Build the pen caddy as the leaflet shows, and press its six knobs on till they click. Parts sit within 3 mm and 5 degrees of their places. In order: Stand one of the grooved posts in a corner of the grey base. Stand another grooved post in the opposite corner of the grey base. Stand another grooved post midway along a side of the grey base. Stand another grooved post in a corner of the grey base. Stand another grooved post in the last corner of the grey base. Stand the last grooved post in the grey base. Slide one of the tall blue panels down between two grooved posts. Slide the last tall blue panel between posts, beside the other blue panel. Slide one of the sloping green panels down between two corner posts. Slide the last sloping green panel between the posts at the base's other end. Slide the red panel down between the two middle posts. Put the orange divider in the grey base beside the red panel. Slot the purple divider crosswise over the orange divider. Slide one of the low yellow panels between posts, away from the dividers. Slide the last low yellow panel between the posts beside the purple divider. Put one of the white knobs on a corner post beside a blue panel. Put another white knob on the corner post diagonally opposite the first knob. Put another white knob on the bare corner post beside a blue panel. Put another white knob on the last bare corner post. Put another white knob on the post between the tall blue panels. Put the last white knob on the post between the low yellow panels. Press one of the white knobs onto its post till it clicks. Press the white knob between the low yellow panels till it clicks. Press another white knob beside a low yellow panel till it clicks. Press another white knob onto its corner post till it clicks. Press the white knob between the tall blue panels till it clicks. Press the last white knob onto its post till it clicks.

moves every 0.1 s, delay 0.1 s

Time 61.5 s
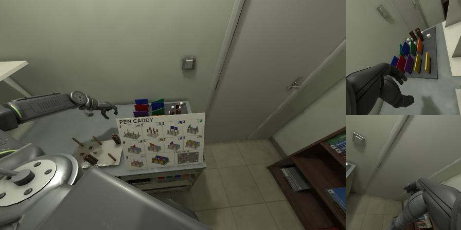C549 R609530314500600500539500592081t513490603i518589604m503590605r489590602l476588586e610502219 L412632366499600498437498422035t513485605i520437605m505437605r492466555l482467550e384554283 E523549

L541500538502476500500
L545500533501476500500
L550500528501475500500
L554500524502475500500
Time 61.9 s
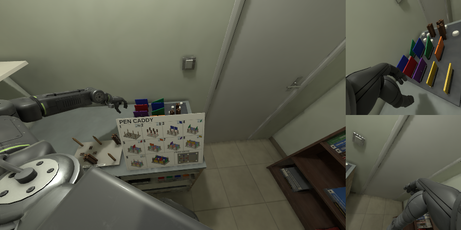C549 R609530314500600500539500592081t513490603i518589604m503590605r489590602l476588586e610502219 L425632378500600498460498408035t513485605i520437605m505437605r492466555l482467550e389557293 E523549

L558500519502475500500
L562499514502475500500e530510536
L566500508501475500500e535510538
L569500504501475500500e540509539
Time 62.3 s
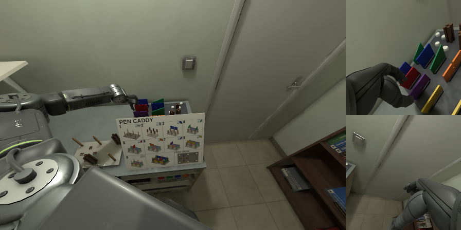C549 R609530314500600500539500592081t513490603i518589604m503590605r489590602l476588586e610502218 L443633385500600499487499401035t513485605i520437605m505437605r492466555l482467550e397561304 E523549

L571501502501475500500e546512539
L572501501501475500500
L573501500501475500500
L573502499501475500500
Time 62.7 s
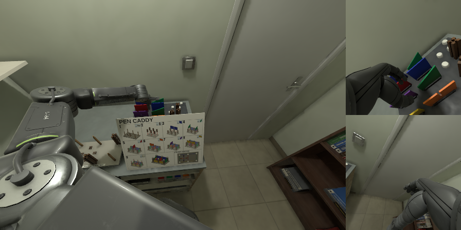C549 R609530314500600500539500592081t513490603i518589604m503590605r489590602l476588586e610502218 L466633386500600499515499401035t513485605i520437605m505437605r492466555l482467550e410564317 E523549

L573501499501476500500e574509532
L571503498500476500500e580501528
L564506499500479500500e579495522
L553511499500482500500e571495514
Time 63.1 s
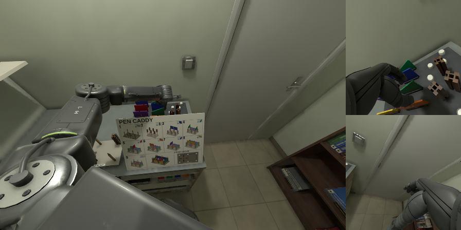C549 R609530313500600500539500592081t513490603i518589604m503590605r489590602l476588586e610502218 L490635386500600499542499409035t513485605i520437605m505437605r492466555l482467550e433568327 E523549

L534517499501488500500e552497507
L516519499e536498504
L504514499501498500500
hold
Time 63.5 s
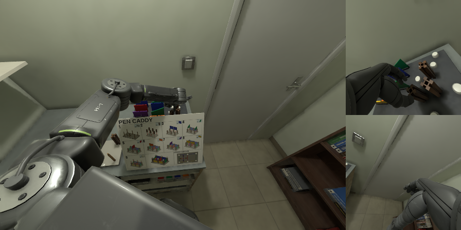C549 R609530313500600500539500592081t513490603i518589604m503590605r489590602l476588586e609502218 L501640386500600500553500415035t513485605i520437605m505437605r492466555l482467550e451566331 E523549

L498503499
hold
hold
hold
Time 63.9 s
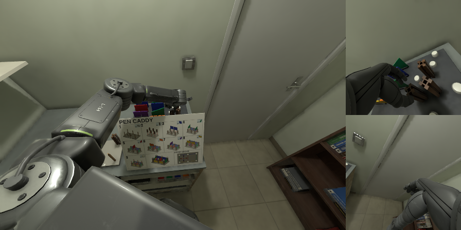C549 R609530313500600500539500592081t513490603i518589604m503590605r489590602l476588586e610502218 L501642386500600500553500415035t513485605i520437605m505437605r492466555l482467550e453566331 E523549

hold
hold
L497499500
hold
hold
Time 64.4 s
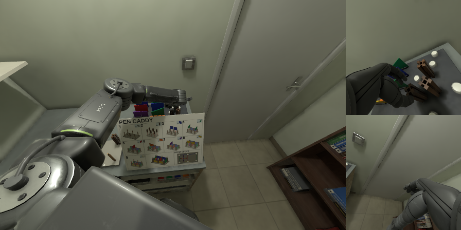C549 R609530313500600500539500592081t513490603i518589604m503590605r489590602l476588586e610502218 L501642386500600500553500415035t513485605i520437605m505437605r492466555l482467550e453566331 E523549

hold
hold
L499503498
L499507498e506501500
L499513498e509502500
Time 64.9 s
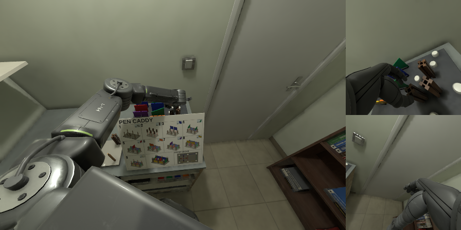C549 R609530313500600500539500592081t513490603i518589604m503590605r489590602l476588586e610502218 L500642386500600500553500415035t513485605i520437605m505437605r492466555l482467550e453566331 E523549

L499515499e511503500
L499515499
L499511499
L499506499
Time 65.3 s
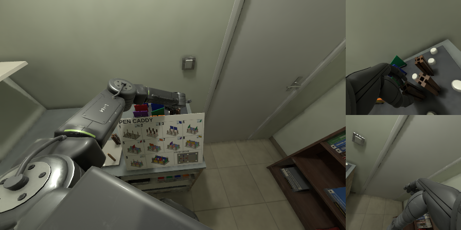C549 R609530313500600500539500592081t513490603i518589604m503590605r489590602l476588586e609502218 L500647386500600500553500415035t513485605i520437605m505437605r492466555l482467550e455567331 E523549

hold
hold
hold
Lt500494500i500505500m500505500
L499500499
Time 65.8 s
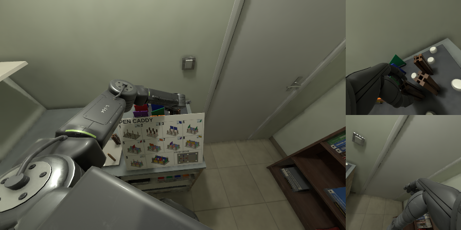C549 R609530313500600500539500592081t513490603i518589604m503590605r489590602l476588586e610502218 L500648386500600500553500415035t513485605i520437605m505437605r492466555l482467550e455568331 E523549

Lt500494500i500505500m500505500
Lt500494500i500506500m500505500
Lt500495500i500505500m500505500
Lt500495500i500506500m500505500
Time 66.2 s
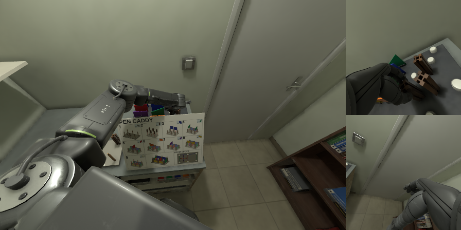C549 R609530313500600500539500592081t513490603i518589604m503590605r489590602l476588586e609502218 L500648386500600500553500415022t513478605i520443606m505443605r492466555l482467550e455568331 E523549

Lt500496498i500502499m500502499
Lt500490497i499504498m500503498r500500499l500500499
Lt501484495i499506498m500506497r500500497l501500498
Lt501483495i499508498
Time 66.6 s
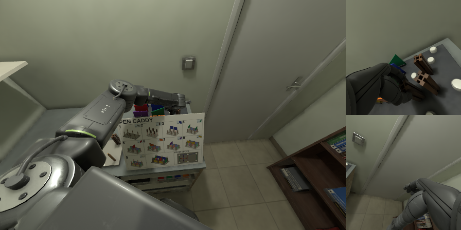C549 R609530313500600500539500592081t513490603i518589604m503590605r489590602l476588586e609502218 L500648386500600500553500415020t513477605i520445605m506444605r492466555l482467549e455568331 E523549

Lt502484495l501500498
Lm499507498r500500498l500500498
Lr500500498
Lr500500498l500500498
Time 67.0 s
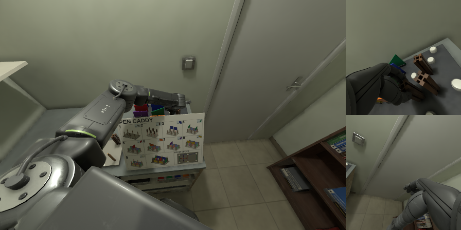C549 R609530313500600500539500592081t513490603i518589604m503590605r489590602l476588586e609502218 L500648386500600500553500415019t513476604i520445605m506444605r492466552l482467547e455568331 E523549

hold
Lt502486496r500500498l500499498
L499494499
L499484499
L499468499m500507497r499499498l500499498
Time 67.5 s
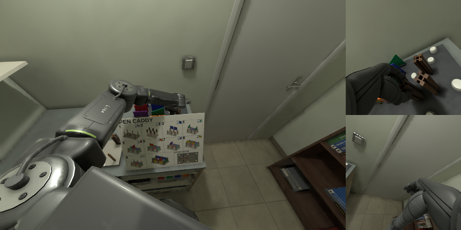C549 R609530313500600500539500592081t513490603i518589604m503590605r489590602l476588586e609502218 L500648386500600500553500415019t513476604i520445605m505444605r492466549l482466545e455568331 E523549

L498452499e491466504
L489446496e486452504
L474452490500501500500e473451500
L456463485r500499499
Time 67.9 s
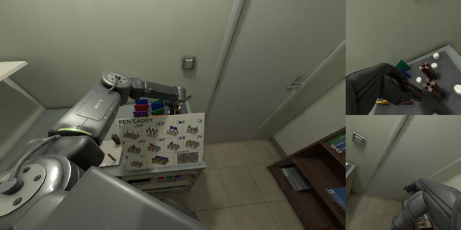C549 R609530313500600500539500592081t513490603i518589604m503590605r489590602l476588586e609502218 L500636386500600500553500415019t513476604i520445605m506444605r491466548l482465543e452559332 E523549

L442475480499502500500
L433482478499502500500
L428486476499502500500
L428488475499502500500
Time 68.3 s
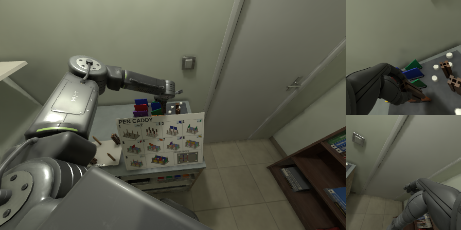C549 R609530313500600500539500592081t513490603i518589604m503590605r489590602l476588586e609502218 L484625381500600501551500414019t513476604i520445605m506445605r491465547l482465543e434548329 E523549

L428488475499502501500
L429488475499502501500
L429488475499502501500
L429488475500502500500
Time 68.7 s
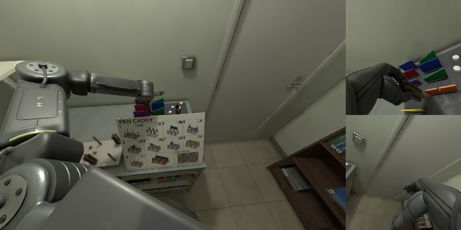C549 R609529313500600500539500592081t513490603i518589604m503590605r489590602l476588586e610502218 L461621374500600500549500413019t513476604i520445605m506445605r491465547l482465543e411547318 E523549

L430488475500502500500
L430488475500502500500
L430488475500502500500
L430488476500502501500e466523432
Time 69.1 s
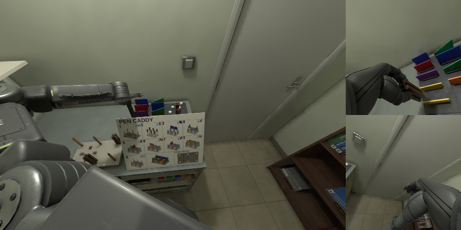C549 R609529314500600500539500592081t513490603i518589604m503590605r489590602l476588586e610502218 L438617366500600500547500412019t513476604i520445605m506445605r491465547l482465543e392552298 E523549

L430488475500503501500
L430488474500504501500
L431489472500505501500
L432491470500507501500
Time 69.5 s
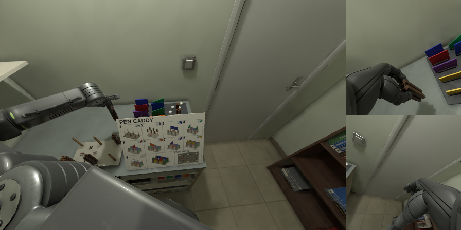C548 R609530314500600500539500592081t513490603i518589604m503590605r489590602l476588586e610502219 L415614359500600500544500410019t513476604i520445605m506445605r491465547l482465543e382561275 E523549

L433493468500509501500
L433494466500511501500e500510441
L435496463500513500500e503507445
L435497461500515500500e505504451
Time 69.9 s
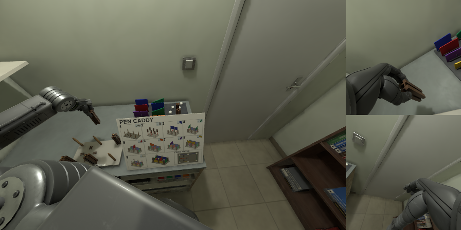C548 R609530314500600500539500592081t513490603i518589604m503590605r489590602l476588586e610502219 L393611349500600500535500406019t513476604i520445605m506445605r491465547l482465543e380565255 E523549

L436498460500517501500e506501458
L442502463501516501500e507503466
L452510468501514501500e506505477
L466517477501510501500e505508486
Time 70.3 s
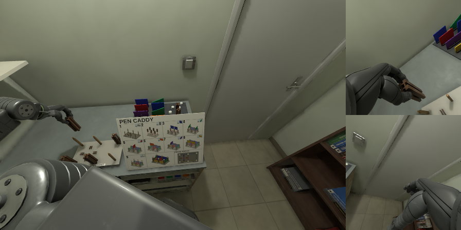C548 R609530314500600500539500592081t513490603i518589604m503590605r489590602l476588586e610502219 L372611337500600499518499402019t513476604i520445605m506445605r491465547l482465543e381566240 E523549

L481521486
L492518494
L498512497
hold
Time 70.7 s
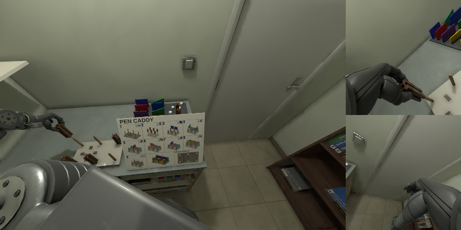C548 R609530314500600500539500592081t513490603i518589604m503590605r489590602l476588586e610502219 L364617332500600500510500400019t513476604i520445605m506445605r491465547l482465543e383568237 E523549

hold
hold
hold
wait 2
L502499499
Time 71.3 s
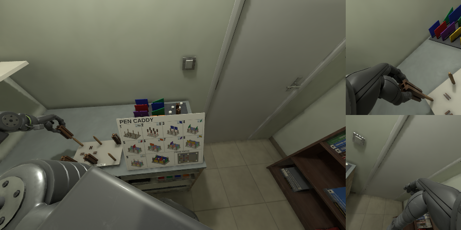C548 R609530314500600500539500592081t513490603i518589604m503590605r489590602l476588586e610502219 L363619331499600500510500400019t513476604i520445605m506445605r491465547l482465543e383569236 E523549

hold
hold
hold
Li498509498r500499500
hold
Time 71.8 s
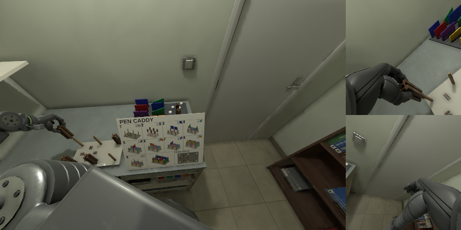C548 R609530314500600500539500592081t513490603i518589604m503590605r489590602l476588586e610502219 L364619331499600500510500400019t513476604i520445605m506445605r491465547l482465543e383569236 E523549

hold
L501502499501499499500
L501506499502498498500
L500509499
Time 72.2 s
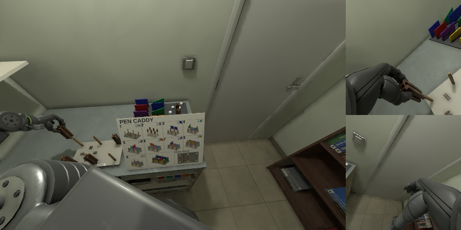C548 R609530314500600500539500592081t513490603i518589604m503590605r489590602l476588586e610502219 L364619332500600500510500400019t513476604i520445606m506445605r492464547l482465543e383569236 E523549

L500511499
L500518499
L500526499
L501535499
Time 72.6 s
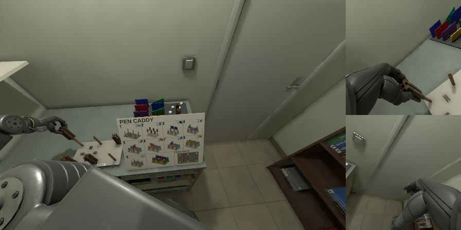C548 R609530314500600500539500592081t513490603i518589604m503590605r489590602l476588586e610502219 L364623332501600502512502401019t513476604i520445606m506445605r492464547l482465543e383570236 E523549

L501541498e503516505
L501544498e503518507
L500543498e504519508
L501536498
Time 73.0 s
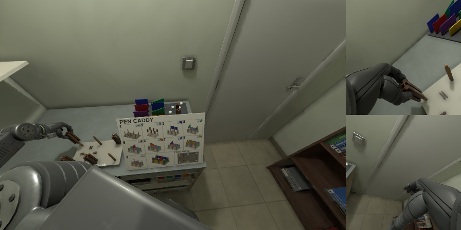C548 R609530314500600500539500592081t513490603i518589604m503590605r489590602l476588586e610502219 L364635332501600502512502401019t513476604i520445606m506445605r492464547l482465543e384574238 E523549

L501526498
L501515498
hold
hold
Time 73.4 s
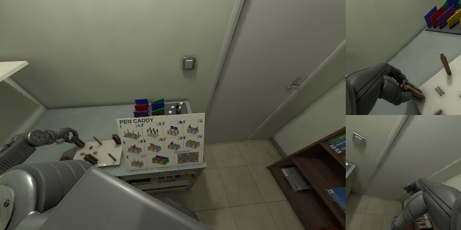C548 R609530314500600500539500592081t513490603i518589604m503590605r489590602l476588586e610502219 L364646332501600502512502401019t513476604i520445606m506444605r492464547l482465543e385579240 E523549

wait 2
Lt501493499i500505499m500503499
Lt501500500i500501500m500501500
Lt500501500i500499500m500499500
L501497498t500501500i500498500m500498500
L501488499t500502500i500498500m500498500
L501477500t500503500i500497500m500497500
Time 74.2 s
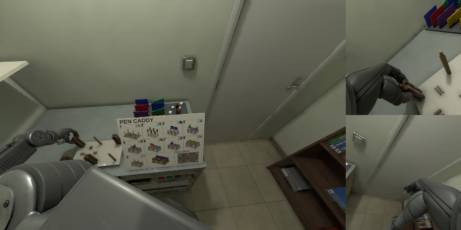C548 R609530314500600500539500592081t513490603i518589604m503590605r489590602l476588586e610502219 L364646332501600502512502401022t513478605i520443606m506443605r492464547l482465543e385579240 E523549

L504465503500501500500t500507500i500493500m500493500r500501503l500501503
L510459510500502500500i500494499m500495500
L522466522500504500500r500502506l500501505e494489512
L534478536500505500500e493493527
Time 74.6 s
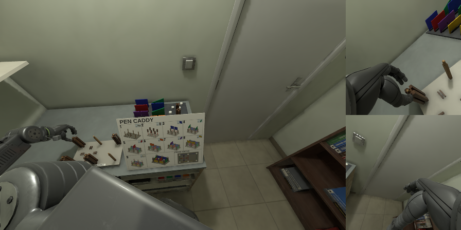C548 R609530314500600500539500592081t513490603i518589604m503590605r489590602l476588586e610502219 L365637333501600502511502401033t513483605i520437606m506437605r492465549l482466545e384575239 E523549

L543489546500507500500r500500503e494498537
L548495551500507500500r500500502l500500501
L551498551500508500500r500500502l500500501
L553499549500508500500
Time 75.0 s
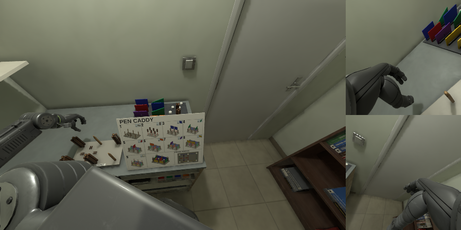C548 R609530314500600500539500592081t513490603i518589604m503590605r489590602l476588586e610502219 L377632346501600501504501400036t513485605i520436605m506436605r492466553l482466548e381573250 E523549

L554498545500509500500i500501500
L556498540500509500500r500500501l501500501e502473554
L559498535501509500500e505468555
L563500531501509500500e510468557
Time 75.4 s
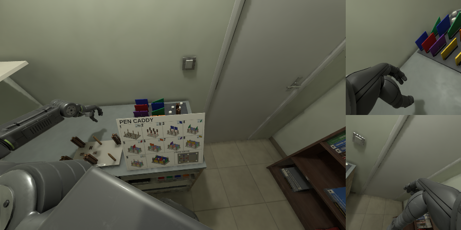C549 R609530314500600500539500592081t513490603i518589604m503590605r489590602l476588586e610502219 L394631362501600501495501400036t513485605i520436605m506436605r492466555l482466549e381567267 E523549

L567501526500509500500l500501501e513474552
L570501522500510499500e518482550
L571501517500510499500e520488546
L572501514500511500500e523491544
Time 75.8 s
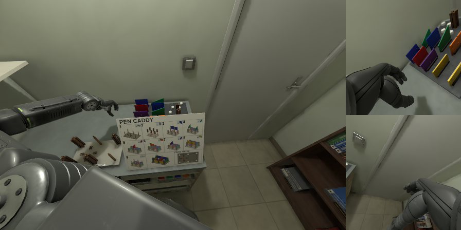C549 R609530314500600500539500592081t513490603i518589604m503590605r489590602l476588586e610502219 L415632372501600500484501401036t513485605i520437605m506436605r492466556l482467550e385558285 E523549

L572501512500510500500e526493544
L573501512500510500500e530494544
L573500512500510500500
L573501512500511500500
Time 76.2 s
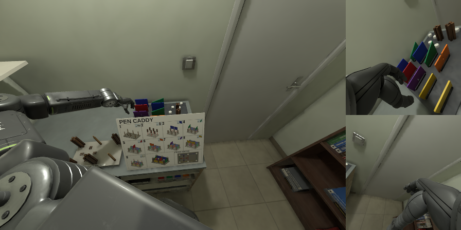C549 R609530314500600500539500592081t513490603i518589604m503590605r489590602l476588586e610502218 L438632377501600500473500404036t513485605i520437605m506436605r492466556l482467550e392555299 E523549

L573500512500511500500
L573500512500511499500
L573500512500510499500
L573500512501510500500e551500537
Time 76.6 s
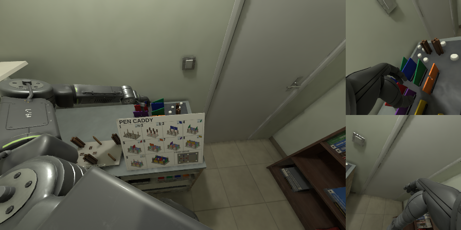C549 R609530314500600500539500592081t513490603i518589604m503590605r489590602l476588586e610502218 L462633381500600499462500408036t513485605i520437605m506436605r492466556l482467550e404555313 E523549

L573501512501510500500e556500535
L573500512501510500500
L572500512500510500500
L571501512500510500500
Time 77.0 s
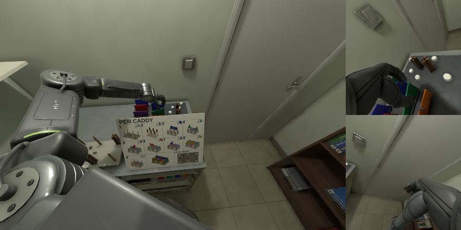C549 R609530313500600500539500592081t513490603i518589604m503590605r489590602l476588586e610502218 L486634385500600500451500413036t513485605i520437605m506436605r492466556l482467550e421555324 E523549

L564506510500510500500
L554511508501508499500
L535517505501505499500
L518520502e525514503
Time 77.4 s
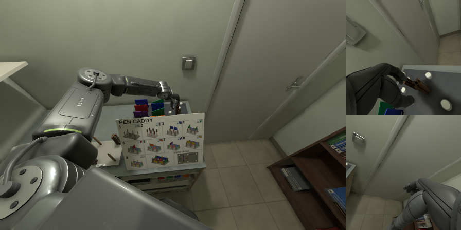C549 R609530313500600500539500592081t513490603i518589604m503590605r489590602l476588586e610502218 L507636389500600499442499419036t513485605i520437605m506436605r492466556l482467550e439558330 E523549

L505516500
hold
hold
hold
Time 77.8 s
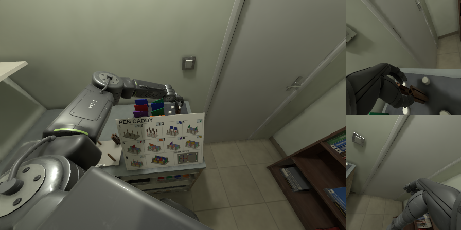C549 R609530313500600500539500592081t513490603i518589604m503590605r489590602l476588586e610502218 L512641390501600499440500420036t513485605i520437605m506436605r492466556l482467550e445561331 E523549

hold
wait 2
L498499499
hold
hold
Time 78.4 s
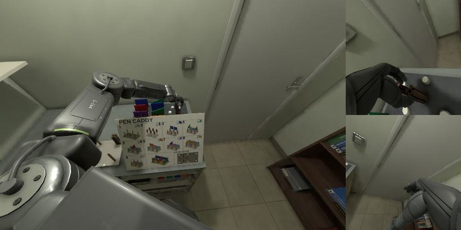C549 R609530313500600500539500592081t513490603i518589604m503590605r489590602l476588586e610502218 L512641390501600500440500420036t513485605i520437605m506436605r492466556l482467550e445561331 E523549

hold
hold
L499504498500501501500
L499509497500502501500
L499515497
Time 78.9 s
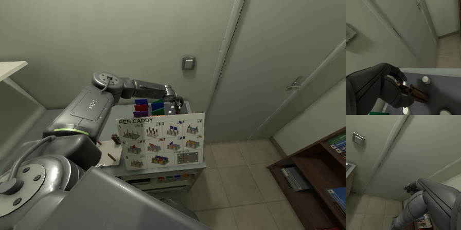C549 R609530313500600500539500592081t513490603i518589604m503590605r489590602l476588586e610502218 L512641390500600500440500420036t513485605i520437605m506436605r492466556l482467550e445561331 E523549

L499517498
L499516498
L499511498
L499506498
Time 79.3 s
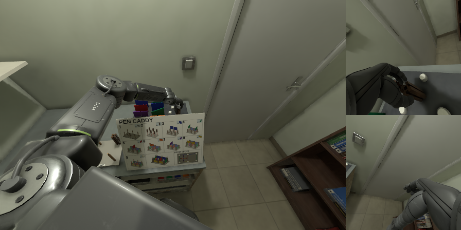C549 R609530313500600500539500592081t513490603i518589604m503590605r489590602l476588586e610502218 L511647390500600499439499421036t513485605i520437605m506436605r492466556l482467550e447564331 E523549

hold
hold
hold
Lt500497500i500502500m500503500
L499500499t500494500i500505500m500505500
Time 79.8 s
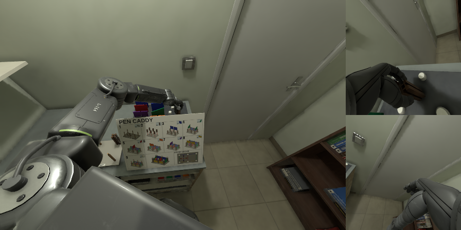C549 R609530313500600500539500592081t513490603i518589604m503590605r489590602l476588586e610502218 L511648390500600500439499421036t513485605i520437605m506436605r492466556l482467550e447565331 E523549

Lm500505500
Lt500495500i500505500m500505500
L500500498t500495500i500504500m500505500
Lt500495500i500504500m500505500
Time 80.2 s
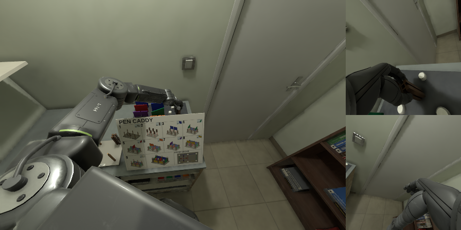C549 R609530313500600500539500592081t513490603i518589604m503590605r489590602l476588586e610502218 L511648390500600500439499421024t513479605i520442605m506442605r492466556l482467550e447566331 E523549

Lt500498500i500505500m500505500
Lt500497499i500501500m500502499
Lt501491497i499502499m499504498r500500499l500500499
Lt501484495i499504498m499505497r500500497l501500498
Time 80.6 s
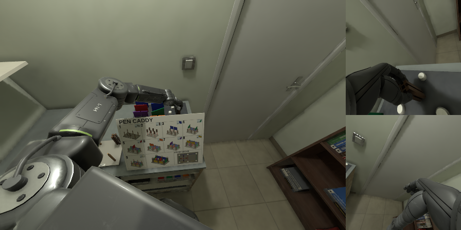C549 R609530313500600500539500592081t513490603i518589604m503590605r489590602l476588586e610502218 L511649390500600500439499421021t513479605i520445605m506445606r492466556l482467550e447566331 E523549

Lt501483495i499506498m499507497
Lt501485496i499507498l501499498
Lt501486496m500508497r500500498l501500498
Lr500500498
Lr500500498l500500498
hold
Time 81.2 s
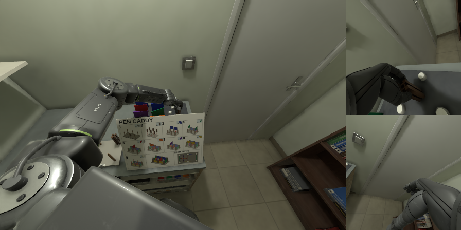C549 R609530313500600500539500592081t513490603i518589604m503590605r489590602l476588586e610502218 L511649390500600500439499421019t513476604i519444605m505445605r492466552l483467547e447566331 E523549

L499497498r500500498l500500498
L499489498
L499477498
L496463498r500499498l500499498e488476501
L491453495
